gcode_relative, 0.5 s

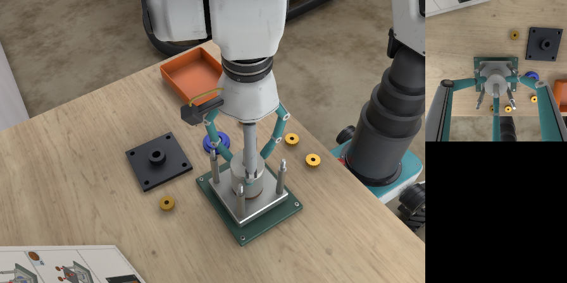R 564 94 103, 0 0 -100, -49 -87 0, 51, tips 0 -32 199, 28 16 199, -28 16 199. Camera 750 373 594, -26 -56 -79, -86 51 -8

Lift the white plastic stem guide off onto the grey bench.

G91 G1 X-1.4 Y1.1 Z62.3 A0.0 B0.0 C0.0 S36.2
